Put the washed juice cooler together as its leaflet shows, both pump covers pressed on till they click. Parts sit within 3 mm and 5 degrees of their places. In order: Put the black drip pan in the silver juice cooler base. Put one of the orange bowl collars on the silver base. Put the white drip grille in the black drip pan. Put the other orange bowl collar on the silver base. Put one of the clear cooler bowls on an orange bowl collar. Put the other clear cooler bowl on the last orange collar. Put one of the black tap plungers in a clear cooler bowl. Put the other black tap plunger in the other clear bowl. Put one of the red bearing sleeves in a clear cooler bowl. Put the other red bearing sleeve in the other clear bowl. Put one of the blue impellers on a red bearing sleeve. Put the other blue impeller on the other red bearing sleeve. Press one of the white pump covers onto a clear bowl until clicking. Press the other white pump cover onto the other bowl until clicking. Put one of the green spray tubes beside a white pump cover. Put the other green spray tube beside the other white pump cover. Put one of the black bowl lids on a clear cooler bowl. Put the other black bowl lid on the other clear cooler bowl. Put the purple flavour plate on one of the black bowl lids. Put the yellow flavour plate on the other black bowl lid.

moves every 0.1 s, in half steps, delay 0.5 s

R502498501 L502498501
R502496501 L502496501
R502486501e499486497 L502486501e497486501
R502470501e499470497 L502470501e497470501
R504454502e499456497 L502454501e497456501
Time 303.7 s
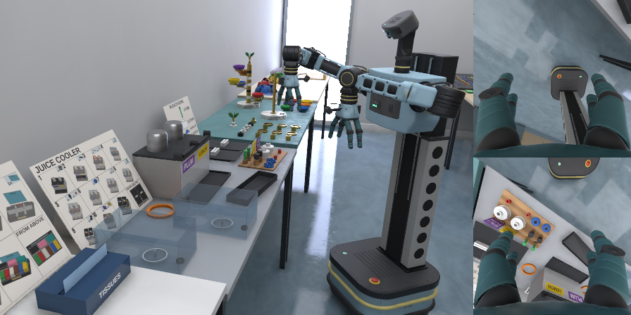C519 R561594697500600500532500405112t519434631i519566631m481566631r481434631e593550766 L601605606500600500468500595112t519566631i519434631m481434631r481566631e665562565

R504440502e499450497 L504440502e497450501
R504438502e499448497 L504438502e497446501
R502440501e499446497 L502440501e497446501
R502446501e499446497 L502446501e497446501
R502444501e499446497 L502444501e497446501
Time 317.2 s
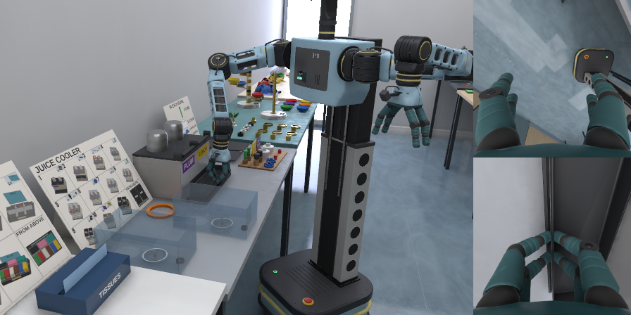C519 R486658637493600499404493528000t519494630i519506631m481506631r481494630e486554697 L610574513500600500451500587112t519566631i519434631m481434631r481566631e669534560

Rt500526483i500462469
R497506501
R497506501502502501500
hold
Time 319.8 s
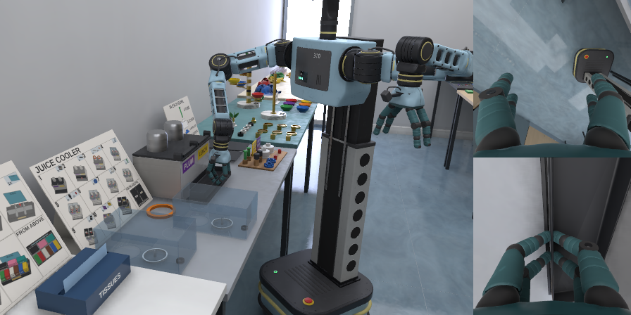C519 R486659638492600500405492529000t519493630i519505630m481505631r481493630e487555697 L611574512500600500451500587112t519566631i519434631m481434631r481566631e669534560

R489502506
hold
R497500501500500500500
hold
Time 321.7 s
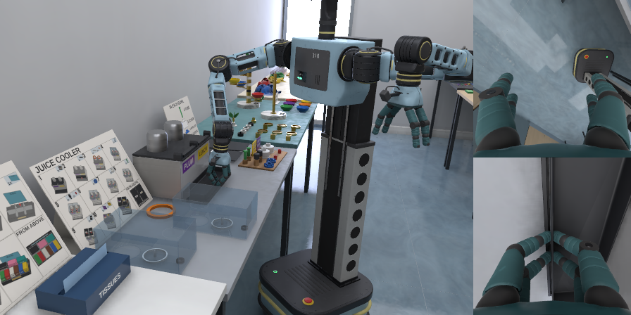C519 R486661638493600502404492528000t519494630i519506630m481506630r481494630e487556695 L610574512500600500451500587112t519566631i519434631m481434631r481566631e669534560

Rt500495500i500508500m500508500r500495500
Rt500495501i500506501r500495501
Ri500504501m500504501
Rt500497501i500501500m500501500
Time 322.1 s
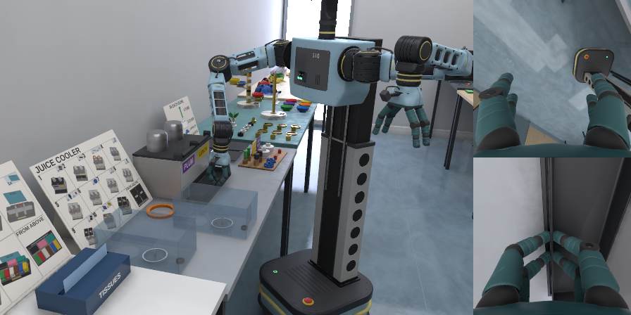C519 R486661638493600503404492528000t519491630i519507630m481507630r481491630e487556695 L611574512500600500451500587112t519566631i519434631m481434631r481566631e669534560

Rt500501499i500495498m500495498r500504498 L501498503
Rt500506498i500489496m500489496r500510496
Rt500509497i500486494m500486494r500514494
R498502504t500509497i500488495m500488495r500514495
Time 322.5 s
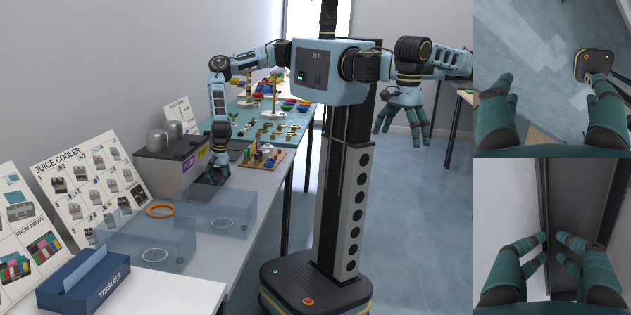C519 R485661639492600503405492529013t519485630i519514631m481514630r481486630e487556695 L610574513500600500451500587112t519566631i519434631m481434631r481566631e669534560

R498496504t500503499i500497499m500497499r500506498
R501486503t500498500i500505502m500504502r500499500
R504464502t500496500i500507502m500507502r500496500
R504432502t500494500i500508501m500509501r500494500
R504400500t500490501i500514502m500514502r500489501
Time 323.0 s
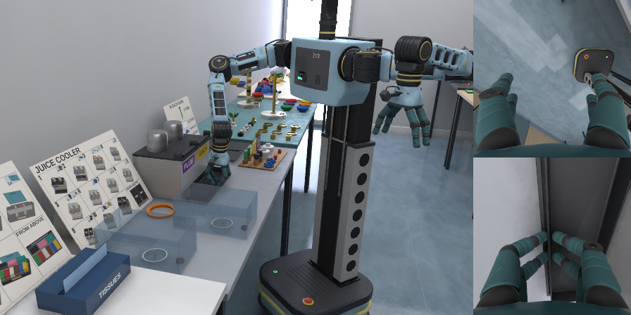C519 R485661639493600503405492529002t519488629i519506628m481506627r481488629e487556695 L611574512500600500451500587112t519566631i519434631m481434631r481566631e669534560

R503372499t500478501i500525502m500525502r500478501
R503354499t500469501i500535502m500534502r500469501
R502344501502502501500t500463501i500540501m500540501r500462501
R498350514503514499500t500473501i500534500m500534500r500467500e503424546
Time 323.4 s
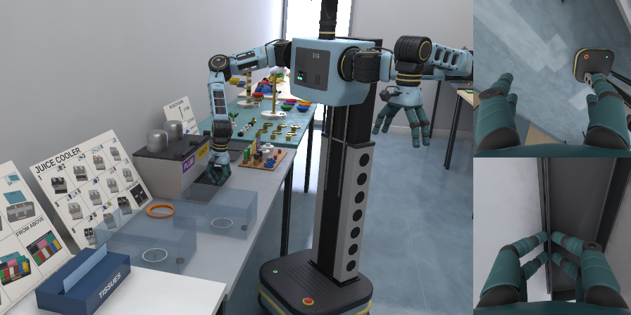C519 R485659639492600503405492529005t519486629i519508628m481507628r481487630e487555696 L610574513500600500451500587112t519566631i519434631m481434631r481566631e669534560

R489364537501538498500t500484500i500522499m500522499e510434560
R481392560499560497500t500493499
R474426576499580497500
R469456585499588497500
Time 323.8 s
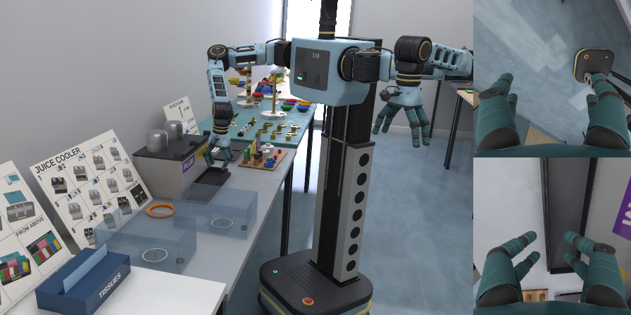C519 R485642638492600502405491529040t519470631i519526631m481526631r481472631e485544702 L610574513500600500451500587112t519566631i519434631m481434631r481566631e669534560

R467472590499594497500t500499500
R467478590499594497500
R467478590499596497500
R467480590498594499500
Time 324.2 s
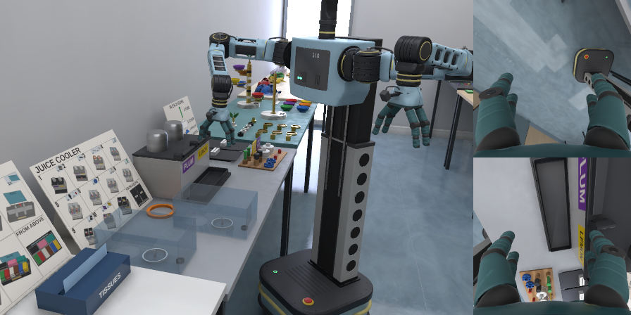C519 R484615643492600503411492546112t519436632i519565631m481565631r481435631e486533713 L610574512500600500451500587112t519566631i519434631m481434631r481566631e669534560

R467480590498594499500
R467480590497594501500
R467480590497596501500
R469482591497596501500
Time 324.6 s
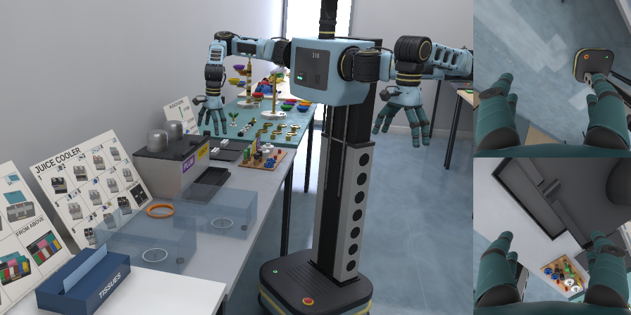C519 R478608658496600505448494585112t519434631i519566631m481566631r481434631e491532728 L610574513500600500451500587112t519566631i519434631m481434631r481566631e669534560

R469484591499594502500
R469500591499594502500
R469530591499594502500
R469566589499592502500
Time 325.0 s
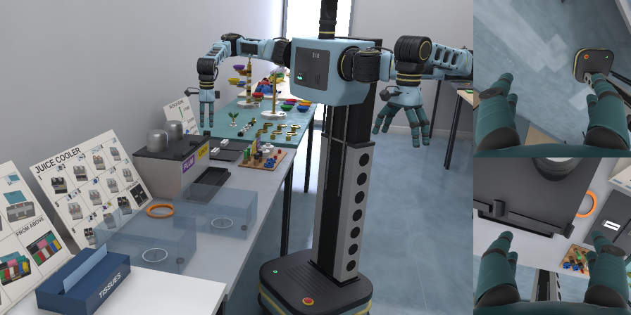C519 R472605673499600504501496600112t519434631i519566631m481566631r481434631e499535741 L610574513500600500451500587112t519566631i519434631m481434631r481566631e669534560

R469594585499588502500
R474616574499576502500
R482634553500554504500
R491644533501532503500
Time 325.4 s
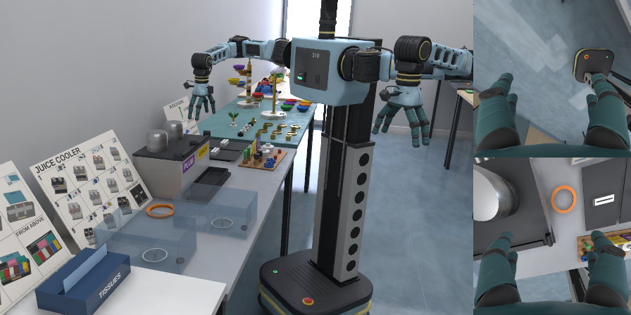C519 R467602688500600502555499583112t519434631i519566631m481566631r481434631e508538751 L610574513500600500451500587112t519566631i519434631m481434631r481566631e669534560

R497642516
R499624506
R501596503
R502562501
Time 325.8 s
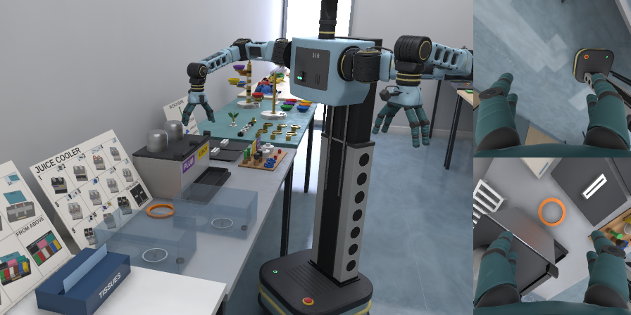C519 R461617703500600501590499544112t519434631i519566631m481566631r481434631e513541755 L610574513500600500451500587112t519566631i519434631m481434631r481566631e669534560

R503532499
hold
hold
hold
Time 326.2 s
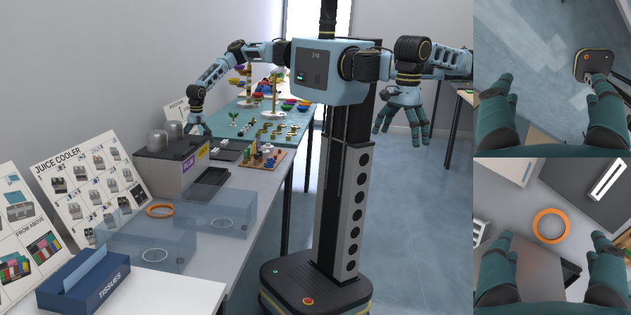C519 R460641707500600501595499530112t519434631i519566631m481566631r481434631e506544750 L610574513500600500451500587112t519566631i519434631m481434631r481566631e669534560

hold
hold
R501516498497498501500
R500534496
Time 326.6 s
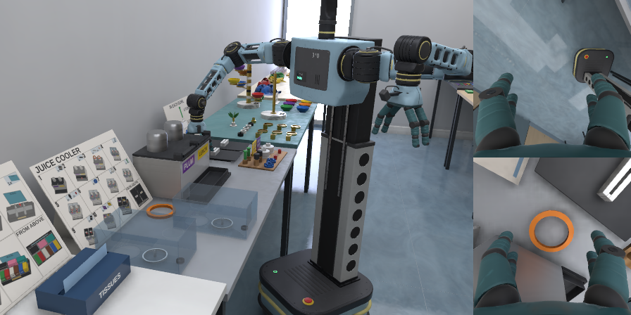C519 R460649707500600501595500530112t519434631i519566631m481566631r481434631e504545747 L610574513500600500451500587112t519566631i519434631m481434631r481566631e669534560

R501556494
R500566496
R501564498
R500554500
R502534501
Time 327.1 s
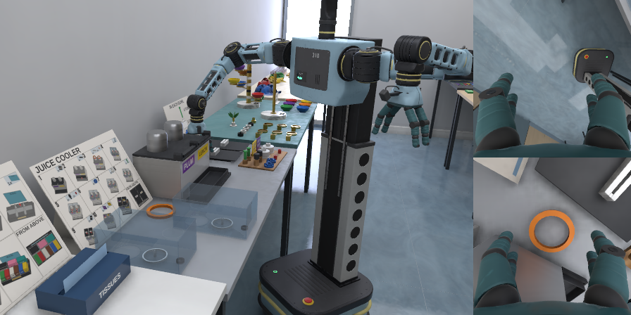C519 R460650707499600500595500531112t519434631i519566631m481566631r481434631e503546746 L610574513500600500451500587112t519566631i519434631m481434631r481566631e669534560

R502516501
hold
Rt500506500i500494500m500494500r500506500
Rt500512500i500488500m500488500r500512500
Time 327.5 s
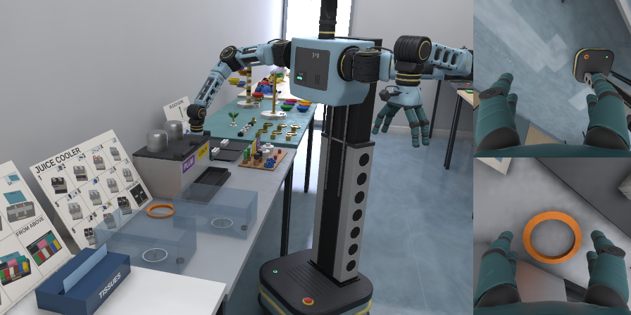C519 R459661706500600500595500531112t519434631i519566631m481566631r481434631e499550741 L610574513500600500451500587112t519566631i519434631m481434631r481566631e669534560

Rt500511500i500489500m500488500r500511500
Rt500506500i500496500m500496500r500505500
Rt500508501i500487502m500487502r500513502
Rt500520501i500468500m500468500r500532500
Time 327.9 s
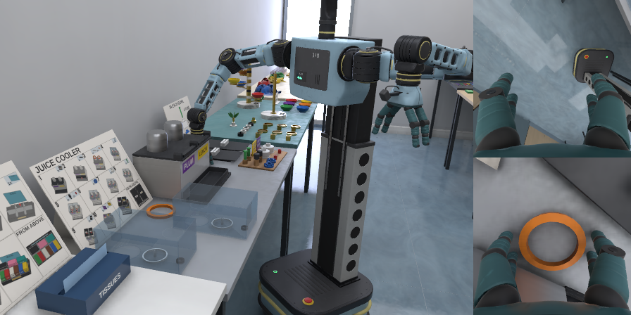C519 R460665706499600500595501531112t519434631i519565631m481565631r481434631e498552738 L610574513500600500451500587112t519566631i519434631m481434631r481566631e669534560

Rt500532498i500450493m500450493r500549493
Rt500533498i500449492m500449492r500551492
Rt500530498i500452493m500452493r500547493
Rt499526499i500456495m500456495r500543495
Rt499524500i500459497m500460497r500540497
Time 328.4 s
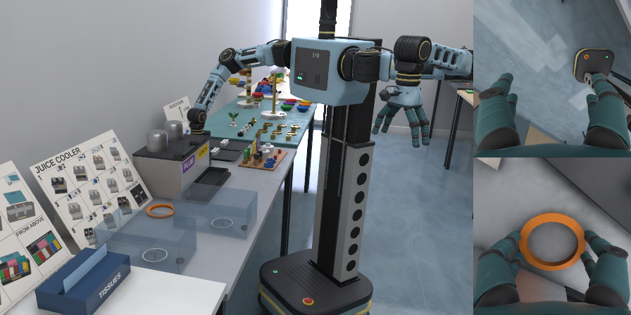C519 R460665706499600500595501531091t519447632i519554632m481553632r481446632e498552738 L610574513500600500451500587112t519566631i519434631m481434631r481566631e669534560

Rt499522500i500462497m500462497r500537497
Rt499521500i500464498m500464498r500535498
Ri500465498m500465498r500534498
Rt500520501i500466499m500466499r500533499
Rm500467499
Rt500519501i500467499r500532499
Rt499520501i500466499r500533499
R502496501t499521500i500465498m500465498r500534498
R502482501
R501460503
R502426501
R502394501
R502368501t499520501i500466499m500467499r500533499
R502352501
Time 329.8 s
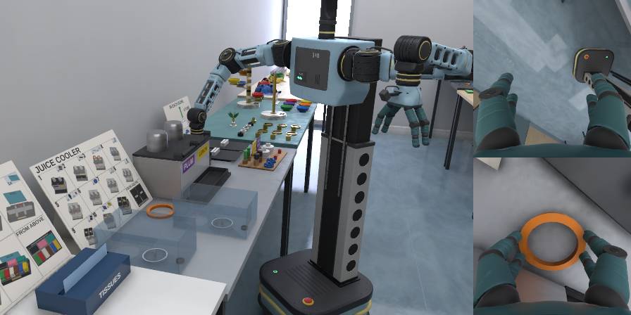C519 R460665706499600500595501531088t519449631i519553632m481552632r481448632e498552739 L610574513500600500451500587112t519566631i519434631m481434631r481566631e669534560

R502346501
R499344497499500497500
R489350482499510497500t500521500i500465498m500465498r500534498
R477358460499520497500
